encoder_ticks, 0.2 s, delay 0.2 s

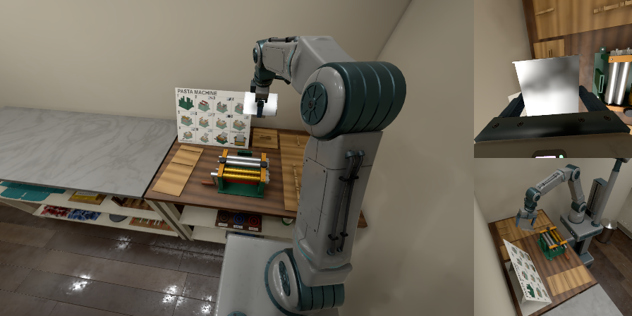R joints -12 21 6 81 -9 60 110, 632 150 295, 33 0 -95, -95 0 -33, 101. Torso joints 509. Base. Camera 0 161 657, 65 9 -75, 14 -99 0
1907,2287,2115,2970,1950,2732,3303,101,509,0,0,2048

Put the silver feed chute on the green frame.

1841,2214,2113,3195,1909,2584,3415,92,509,0,0,2048
